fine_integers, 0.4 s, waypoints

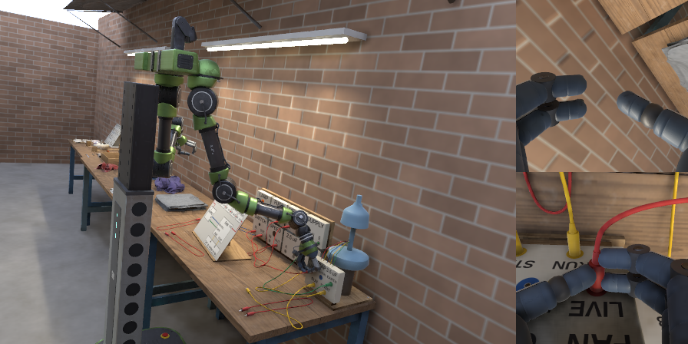R 517 -512 95, 14 0 -99, -14 99 -2, 2, tips 0 -13 126, 12 6 131, -12 5 131. L 356 504 421, 75 -1 -66, -47 69 -55, 24, tips 0 21 130, 12 -20 131, -12 -20 131. Base. Camera -573 -1692 808, 54 82 -19, 84 -52 13
51681,-51244,9515,-2171,29976,-98,172,0,-1332,12592,1151,559,13116,-1151,542,13111,35565,50442,42066,-9172,21378,-4252,2383,0,2088,12952,1151,-2044,13061,-1152,-1965,13095,0,0,0

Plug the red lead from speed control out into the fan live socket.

51601,-51654,9508,-2190,29868,-115,0,0,-530,12140,1151,158,12511,-1152,95,12511,35869,50405,41989,-9180,21405,-4233,2394,0,2082,12958,1152,-2090,13073,-1151,-1954,13103,47,1,26
